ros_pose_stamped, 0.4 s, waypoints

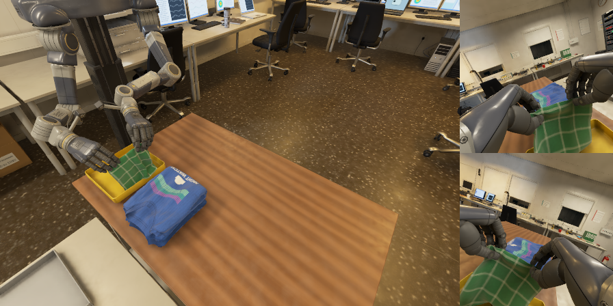R 566 -354 954, 43 39 -81, 88 1 47, 0, tips 16 41 122, 21 57 125, 4 56 125, -13 52 121, -27 54 109. L 566 -257 954, 44 -38 -81, -88 -1 -47, 0, tips 17 -40 123, 21 -55 125, 4 -54 125, -13 -50 122, -28 -51 109. Base. Camera 1228 -529 1514, -46 57 -68, 77 64 1
right_pose: {position: {x: 0.5665, y: -0.3540, z: 0.9537}, orientation: {x: 0.635, y: 0.709, z: 0.305, w: 0.033}}
right_gripper: {position: 0.0000}
right_thumb: {thumb_x: 0.0163, thumb_y: 0.0414, thumb_z: 0.1223}
right_index: {index_x: 0.0214, index_y: 0.0567, index_z: 0.1247}
right_middle: {middle_x: 0.0041, middle_y: 0.0559, middle_z: 0.1246}
right_ring: {ring_x: -0.0126, ring_y: 0.0516, ring_z: 0.1213}
right_little: {little_x: -0.0275, little_y: 0.0542, little_z: 0.1093}
left_pose: {position: {x: 0.5655, y: -0.2575, z: 0.9536}, orientation: {x: -0.642, y: 0.703, z: -0.305, w: 0.035}}
left_gripper: {position: 0.0000}
left_thumb: {thumb_x: 0.0166, thumb_y: -0.0396, thumb_z: 0.1234}
left_index: {index_x: 0.0214, index_y: -0.0549, index_z: 0.1253}
left_middle: {middle_x: 0.0038, middle_y: -0.0540, middle_z: 0.1250}
left_ring: {ring_x: -0.0130, ring_y: -0.0496, ring_z: 0.1218}
left_little: {little_x: -0.0277, little_y: -0.0513, little_z: 0.1092}
base: {forward: 0.0000, left: 0.0000, turn_left: 0.000}

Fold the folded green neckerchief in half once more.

right_pose: {position: {x: 0.5743, y: -0.3541, z: 0.9500}, orientation: {x: 0.629, y: 0.710, z: 0.314, w: 0.042}}
right_thumb: {thumb_x: 0.0163, thumb_y: 0.0516, thumb_z: 0.1181}
right_index: {index_x: 0.0207, index_y: 0.0489, index_z: 0.1218}
right_middle: {middle_x: 0.0038, middle_y: 0.0539, middle_z: 0.1233}
right_ring: {ring_x: -0.0126, ring_y: 0.0515, ring_z: 0.1213}
right_little: {little_x: -0.0271, little_y: 0.0549, little_z: 0.1093}
left_pose: {position: {x: 0.5737, y: -0.2572, z: 0.9499}, orientation: {x: -0.638, y: 0.703, z: -0.312, w: 0.042}}
left_gripper: {position: 0.0003}
left_thumb: {thumb_x: 0.0173, thumb_y: -0.0541, thumb_z: 0.1176}
left_index: {index_x: 0.0205, index_y: -0.0451, index_z: 0.1214}
left_middle: {middle_x: 0.0043, middle_y: -0.0507, middle_z: 0.1229}
left_ring: {ring_x: -0.0129, ring_y: -0.0499, ring_z: 0.1216}
left_little: {little_x: -0.0276, little_y: -0.0513, little_z: 0.1092}
base: {forward: 0.0000, left: 0.0001, turn_left: 0.000}
